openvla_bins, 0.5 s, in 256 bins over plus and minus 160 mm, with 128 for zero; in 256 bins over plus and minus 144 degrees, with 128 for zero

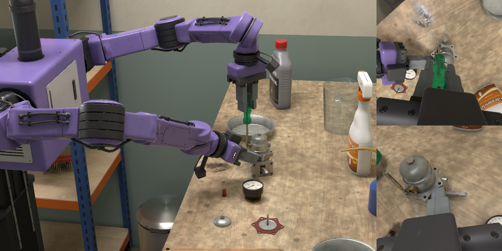R 174 87 1693, 76 27 59, 50 35 -79, 0. L 158 -55 1691, 5 91 42, 83 -27 49, 23. Camera 878, -4 -90 -43

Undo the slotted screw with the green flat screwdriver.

128 128 128 128 128 128 0 128 128 128 126 80 105 0
